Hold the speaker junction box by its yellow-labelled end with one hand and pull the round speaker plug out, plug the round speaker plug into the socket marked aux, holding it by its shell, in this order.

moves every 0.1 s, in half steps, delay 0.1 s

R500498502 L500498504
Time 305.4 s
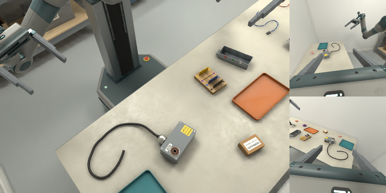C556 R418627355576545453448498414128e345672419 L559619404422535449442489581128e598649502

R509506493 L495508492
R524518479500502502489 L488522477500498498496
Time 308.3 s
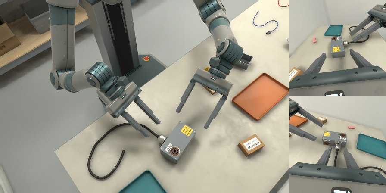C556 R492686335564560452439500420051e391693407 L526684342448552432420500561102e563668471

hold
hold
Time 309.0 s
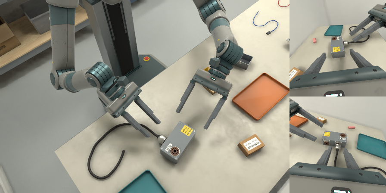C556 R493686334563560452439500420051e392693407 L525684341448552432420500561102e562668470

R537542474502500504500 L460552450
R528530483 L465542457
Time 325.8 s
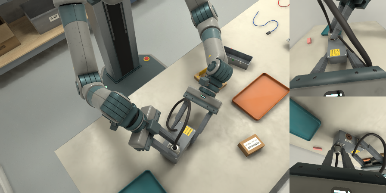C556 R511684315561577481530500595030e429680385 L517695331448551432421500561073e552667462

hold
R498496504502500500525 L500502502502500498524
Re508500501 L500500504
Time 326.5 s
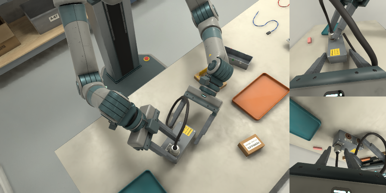C556 R509682315561577481530499595055e429680385 L518694332448552432421500561097e554667463

R420412539 L568448595
R416410545 L573448603500500502500
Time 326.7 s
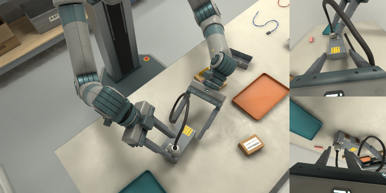C556 R505677317561577481530499595055e426679384 L522691337449552432421501561097e558669468

R422422544 L578450604
R438438541e446482480 L578454606
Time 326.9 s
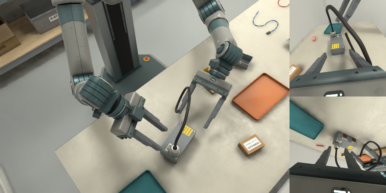C556 R498669320561577481530500595055e423678383 L528686346449552432420501560097e564670475

R459462529e452484483 L578458608
L576460607
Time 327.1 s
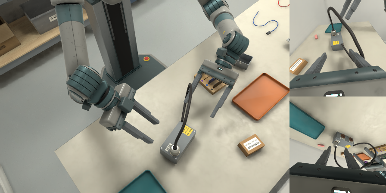C556 R492664324562576481530500595055e419677381 L535683354449552432420500560097e570671482

L567466595
L557472578
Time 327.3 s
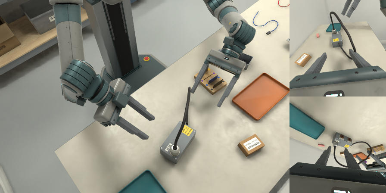C556 R490662325561577481530499595055e415676380 L541679363449552432420500560097e576671490

L536482551
hold
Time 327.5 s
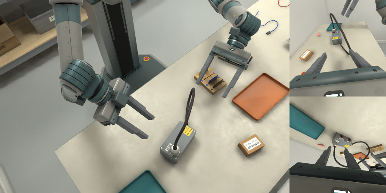C556 R490662326561577481530499595055e415676380 L547677370449552432420500560097e580671496

hold
L500498504
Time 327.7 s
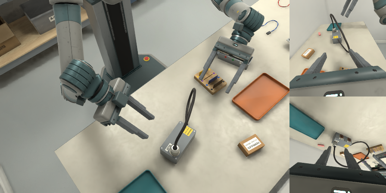C556 R490662326561577481530499595055e415676380 L549676373448552432420500560097e582670499

hold
hold
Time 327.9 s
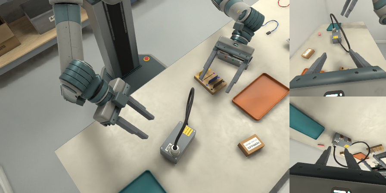C556 R489662325561577481530499595055e415676380 L549676373448552432420500561097e582670499

hold
hold
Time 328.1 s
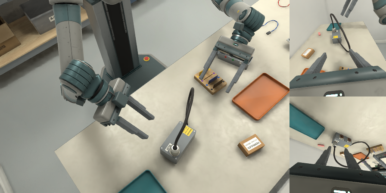C556 R490662325561577482530499595055e415676380 L549676373448552432421500561097e582670499

L498496504
hold
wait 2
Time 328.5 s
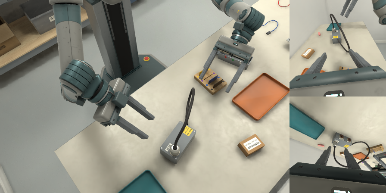C556 R490662325561577482530499595055e415676380 L549676373448552432421500561097e582670499

hold
hold
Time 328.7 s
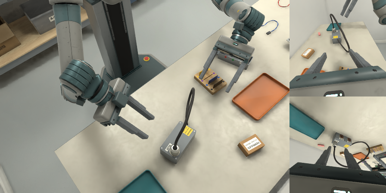C556 R490662325561577481530499595055e415676380 L549676373448552432421500561097e582670499

hold
hold
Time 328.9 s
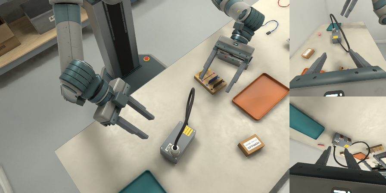C556 R490662325561577481530499595055e415676380 L549676373448552432421500561097e582670499

hold
hold
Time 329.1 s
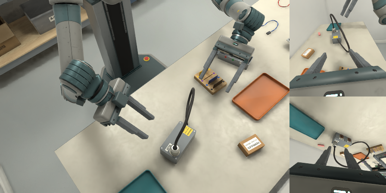C556 R490662325561577482530499595055e415676380 L549676373448552432421500561097e582670499

done
